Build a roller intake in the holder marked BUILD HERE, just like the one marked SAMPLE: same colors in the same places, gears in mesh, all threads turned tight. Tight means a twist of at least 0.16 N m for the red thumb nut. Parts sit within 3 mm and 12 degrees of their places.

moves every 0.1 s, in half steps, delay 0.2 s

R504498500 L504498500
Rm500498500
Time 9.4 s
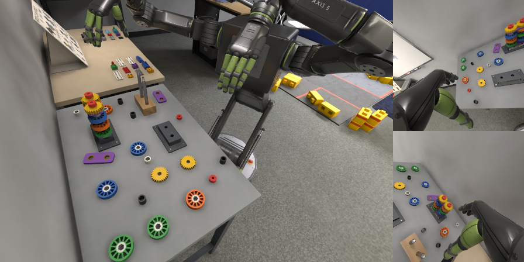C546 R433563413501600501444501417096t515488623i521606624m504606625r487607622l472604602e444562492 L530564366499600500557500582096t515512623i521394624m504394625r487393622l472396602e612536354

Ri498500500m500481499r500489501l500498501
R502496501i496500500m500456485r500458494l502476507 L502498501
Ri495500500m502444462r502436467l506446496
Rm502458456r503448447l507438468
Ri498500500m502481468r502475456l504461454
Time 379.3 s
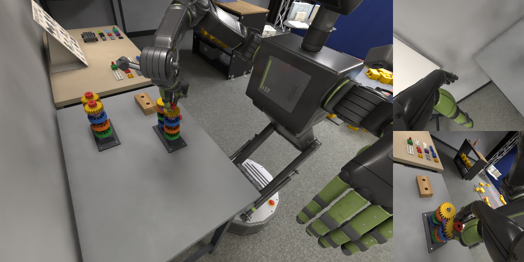C546 R486597371501600501524499597016t515531624i523561625m507564625r490543556l478542551e499534416 L556564278499600500584501554096t515512623i521394624m504394625r487393622l472396602e638558276

R501498503500494500500t500501500i499500500m501500500
R501498503500470500500t500498500i500503500m501503500
R501498503500438500500t500496500i500504500m500504500
R502498504498414499500t500497500e508476517
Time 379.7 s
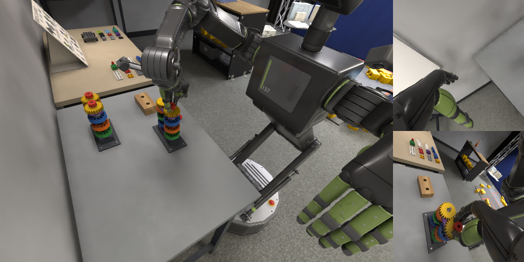C546 R486597371501600501519499598018t515530624i523562625m507565625r490543556l478542551e499534416 L556564278499600500584501554096t515512623i521394624m504394625r487393622l472396602e639558276

R502498504498402499500m500501500
R501498503499396502500i500502500r500499502l500499501
R502498501499392502500t500499500i500503500r500497503l501498505
R502498501500392500500m500501500r500499505l500499503e494484567
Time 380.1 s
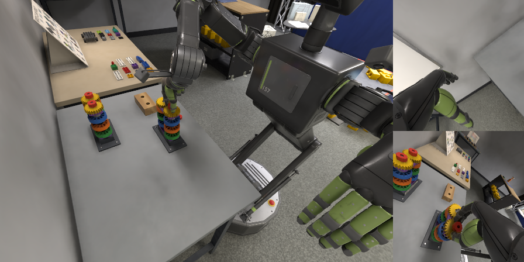C546 R486597371501600500454500589025t515527624i524565625m507568625r490543556l478542551e500529420 L556564278499600500584501554096t515512623i521394624m504394625r487393622l472396602e638558276

R501496503500394500500t500499500r500499503l501498506
R502498504500394500500r500500502
R502498504498394499500r500500502
R502498504498392499500r500500502l500500502e485530605
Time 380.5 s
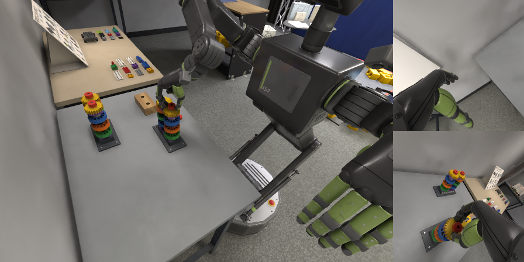C546 R486597371501600501404500527027t515526624i524568625m507569625r490541560l478540556e498527435 L556564278499600500584501554096t515512623i521394624m504394625r487393622l472396602e638558276

R502498504500392500500m499500500r500500502
R500498504500398500500r500500502
R500500504498406499500r500500502
R500500504498412499500r500500502e497546562
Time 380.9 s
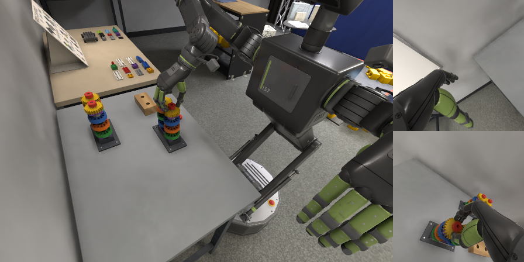C546 R486597371500600501415501448028t515526624i524568625m506569625r490541563l478539559e495533457 L556564278499600500584501554096t515512623i521394624m504394625r487393622l472396602e638558276

R498498503498414499500r500500502
R499498502498416499500e487554525
R499498502498440499500r500499501
R499498502498474499500
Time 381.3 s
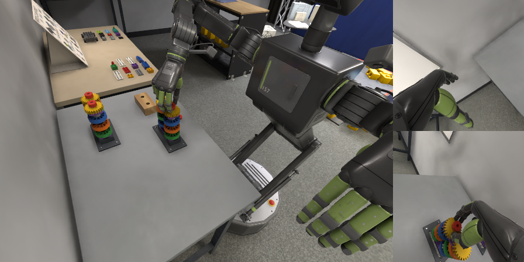C546 R486597371500600501466501406028t515526624i524568625m506569625r490541565l478539559e493544470 L556564278499600500584501554096t515512623i521394624m504394625r487393622l472396602e638558276

R501498503
hold
hold
hold
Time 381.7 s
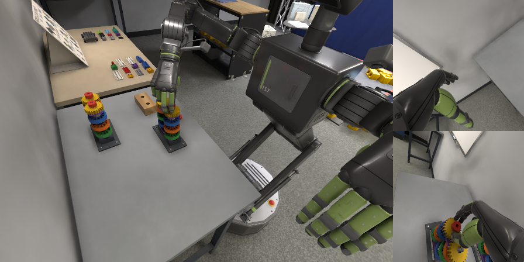C546 R486597371500600500485500401028t515526624i524568625m506569625r490540566l478539559e492549472 L555564278499600500584501554096t515512623i521394624m504394625r487393622l472396602e638558276

hold
R502500501
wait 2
Rm500499500
R502498501500502500500t500504500i500496500m500495500
R502498501500506500500
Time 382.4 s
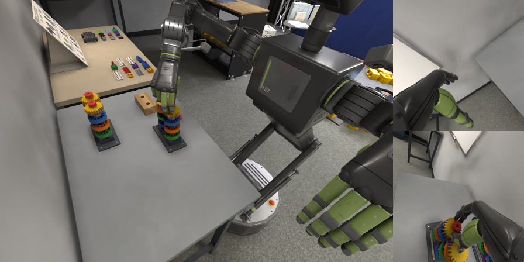C546 R486597371501600500485500401028t515526624i524568625m506569625r490540566l478539559e491549472 L555564278499600500584501554096t515512623i521394624m504394625r487393622l472396602e638558276

R501498503500508500500i500496500m500495500
R501498503500516500500t500504500i500496500m500495500
R502498501500542500500t500499500i500496500m501500500
R503498502500568500500i500498500m500501500
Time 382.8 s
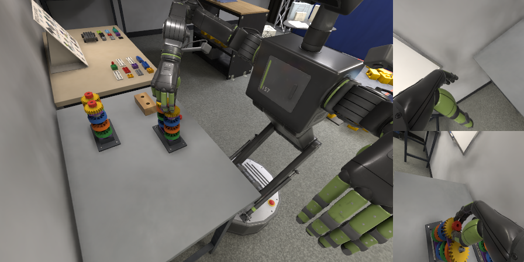C546 R486597371501600500479500402020t515529624i524564625m506564625r490540566l478539559e492549471 L555564278499600500584501554096t515512623i521394624m504394625r487393622l472396602e638558276

R503498502502582501500t501505499m500498499
R502498501500590500500t501510498i499497499m500494498r500500498l501500498
R500498500500596500500t502514496i499495498m500492497r500500497
R500498500500602500500t502512497l501500497
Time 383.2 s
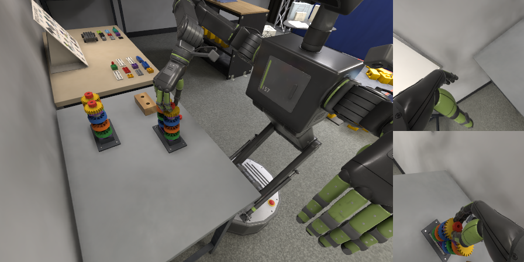C546 R486597371501600501434501425020t515529624i524562625m506564626r490540566l478539559e493543468 L556564278499600500584501554096t515512623i521394624m504394625r487393622l472396602e638558276

R500498500500608500500t502512497i499494498m499492497r500500497e512450397
R499496502500608500500r500500497l500500498
R501496503502608501500t501512497r500500497l500500498
R501498503503608499500r500500497l500501498e517486403
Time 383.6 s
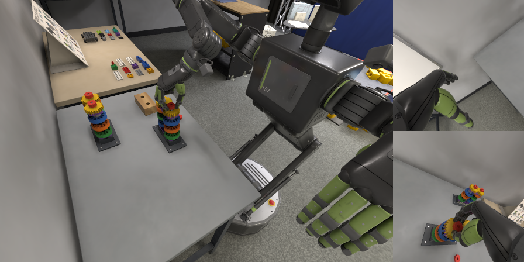C546 R486597371501600500400501493018t515530624i524562625m506563625r490540562l479539556e494533450 L555564278499600500584501554096t515512623i521394624m504394625r487393622l472396602e638558276

R501498503501606498500e529478410
R502498504500606500500r500501497l500501498e529484422
R502496504500608500500
R501496503500606500500
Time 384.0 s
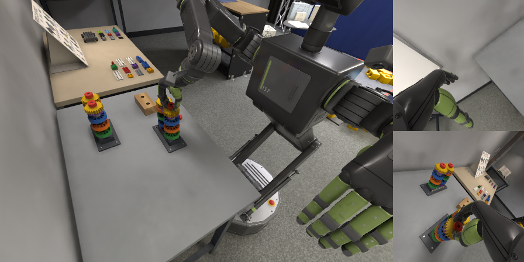C546 R486597371501600500426500568017t515530624i524562625m506563625r490540559l479540554e498528429 L556564278499600500584501554096t515512623i521394624m504394625r487393622l472396602e638558276

R500498504500606500500r499501499l500501498
R500498504500606500500e496524472
R501496503500576500500
R501496503500534500500r500501499
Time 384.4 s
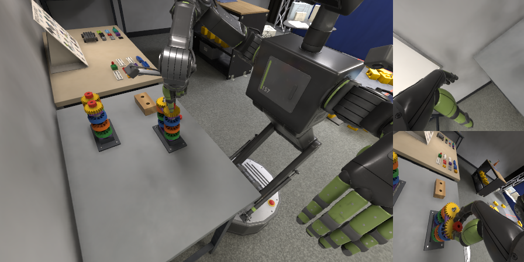C546 R486597371500600500499500600017t514530624i524562625m506563625r490541557l478541552e500532418 L555564278499600500584501554096t515512623i521394624m504394625r487393622l472396602e638558276

R502498504
hold
hold
hold
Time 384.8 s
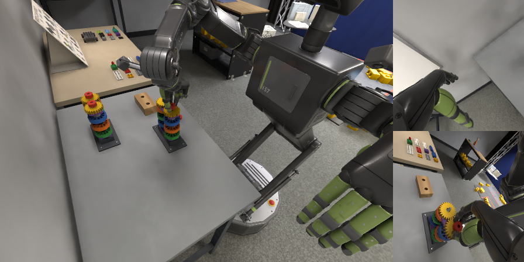C546 R486597371500600501524499597017t514530624i524562625m506563625r490542556l478542551e499534416 L556564278499600500584501554096t515512623i521394624m504394625r487393622l472396602e638558276

R501496503
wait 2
R502496504500496500500t501508498i499496499m500495498r500501500
R502496504500486500500t500502500i500499500m500498500
R501496503500458500500t500499500i500501500m500501500r500499500
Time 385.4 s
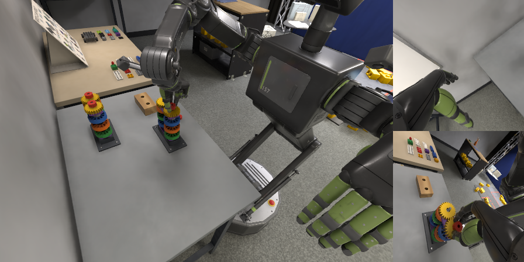C546 R486597371500600500524500597017t514530624i524562625m506563625r490542556l478542551e499534416 L556564278499600500584501554096t515512623i521394624m504394625r487393622l472396602e638558276

R501496503500428500500t500497500i500503500m500504500r500499500
R501496503500408500500t500496500i500504500m500504500e507476523
R501498503500398500500
R502498504500394500500t500498500i500503500m500502500r500500503l500499503
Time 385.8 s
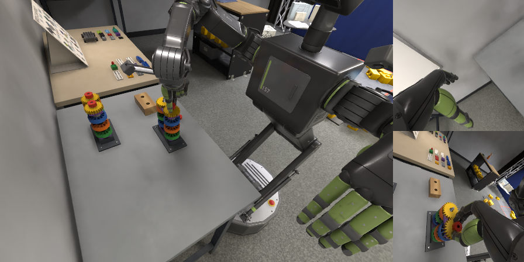C546 R486597371501600501493499600021t515528624i524563625m506565626r490541556l478542551e500532417 L556564278499600500584501554096t515512623i521394624m504394625r487393622l472396602e638558276

R502498504498394499500i500502500r500499503e495482562
R501498503498394499500i500502500r500499507l501498506
R501498503500392500500l500499504
R501498503499392502500l500500502e483510593
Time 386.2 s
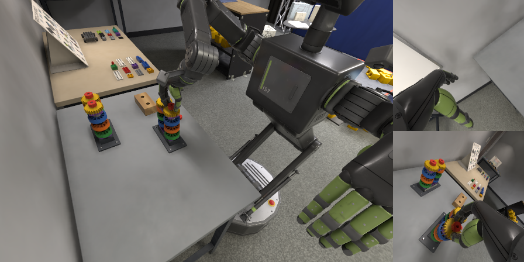C546 R486597371501600501424500565027t515525624i524567625m506568626r490541559l478541553e499527428 L556564278499600500584501554096t515512623i521394624m504394625r487393622l472396602e638558276

R502498504498394499500r500500502l500500502
R502498504498394499500r500500502
R501498503500394500500r500500502e488548600
R501498503500400500500l500500502
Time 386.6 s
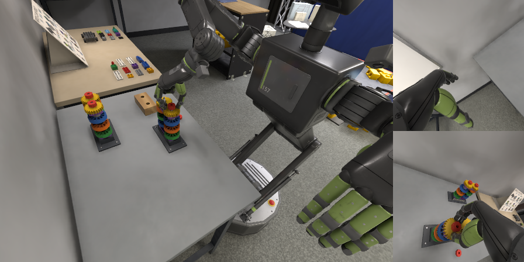C546 R486597371501600501401501488028t515525624i524568625m506569626r490540564l478540557e496529448 L556564278499600500584501554096t515512623i521394624m504394625r487393622l472396602e638558276

R501498503498408499500
R498498503498414499500
R498500503498416499500l501500500
R498500503498424499500
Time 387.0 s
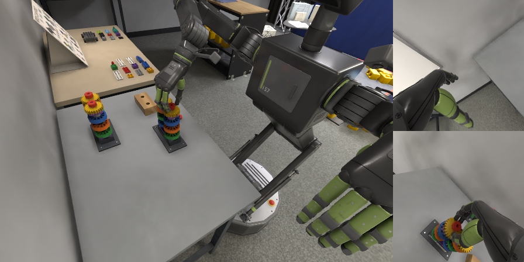C546 R486597371500600501437501423028t514525624i524568625m506569626r490540566l478539559e493540467 L556564278499600500584501554096t515512623i521394624m504394625r487393622l472396602e638558276

R499498502498452499500e490536505
R499498502
hold
hold
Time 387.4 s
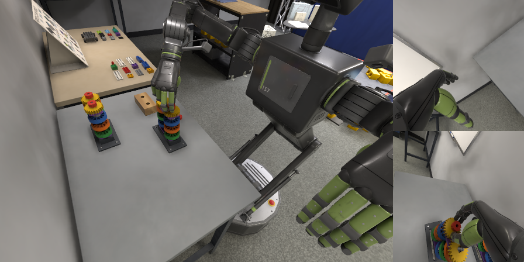C546 R486597371500600500484500401028t514525624i524568625m506569626r490540566l479539559e491549472 L555564278499600500584501554096t515512623i521394624m504394625r487393622l472396602e638558276

hold
hold
R502498501500502500500t501505500i500495500m501494499
R502498501500506500500
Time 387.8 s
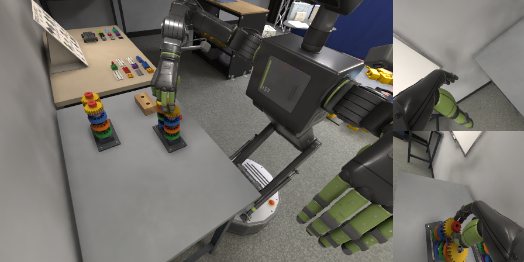C546 R486597371500600500485500401028t514525624i524568625m506569626r490540566l479539559e491550472 L556564278499600500584501554096t515512623i521394624m504394625r487393622l472396602e638558276

R501498503500510500500t500505500i500495500
R502498504500516500500t500504500i500495500m500495500
R503500502500542500500t500499500i499500500
R502500501500570500500t501503499i499499499m500500499
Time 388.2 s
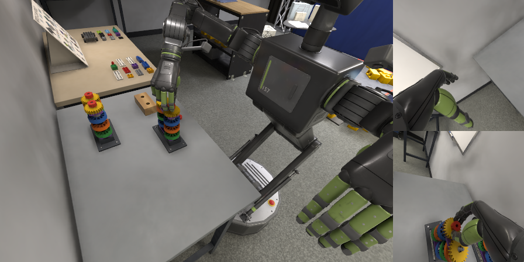C546 R486597371500600500479500402020t515529625i524564626m507563625r490540566l479539559e491550472 L555564278499600500584501554096t515512623i521394624m504394625r487393622l472396602e638558276

R502500501500586500500t502509498i499497499m500499499r500500499l500500499
R502498501500592500500t502514496i499494498m499497498r500500497l500500497e504448444
R502498501500598500500t502514496m499495498
R500498500500604500500i499493498m499494498r500500497
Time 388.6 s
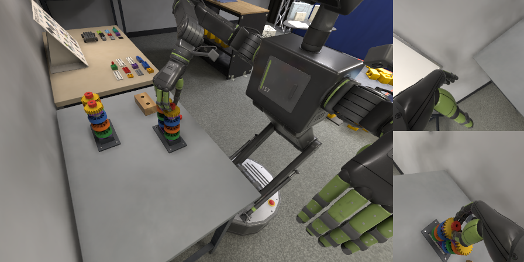C546 R486597371501600500432501426019t514530624i524564625m507563625r490540565l479539559e492544468 L556564278499600500584501554096t515512623i521394624m504394625r487393622l472396602e638558276

R500498500502606501500m500494498r500500497l501501498e512452392
R500498500502608501500i499492498l501501498
R500498500502608501500r500500497l501501498
R502500501501608498500t503512497r500500497l500500498e517486403
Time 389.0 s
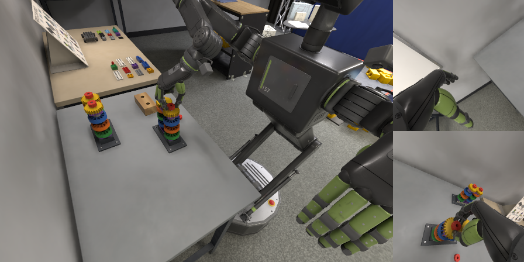C546 R486597371501600500400501495017t514531624i524563625m506562625r490540561l479540556e494533450 L556564278499600500584501554096t515512623i521394624m504394625r487393622l472396602e638558276

R501500503501606498500e529478410
R501500503503606499500i499493498r500501497l500500498e528486421
R501500503501608498500
R501500503501608498500
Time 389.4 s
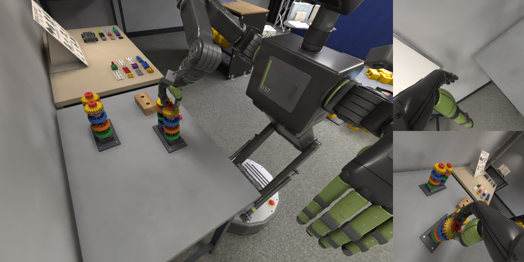C546 R486597371500600500428500569017t514530624i524563625m506562625r491540558l479540553e498528429 L556564278499600500584501554096t515512623i521394624m504394625r487393622l472396602e638558276

R500500504500606500500r499501499l500501499
R500500504500606500500e498524473
R500500504500574500500
R501500503500530500500r500502499
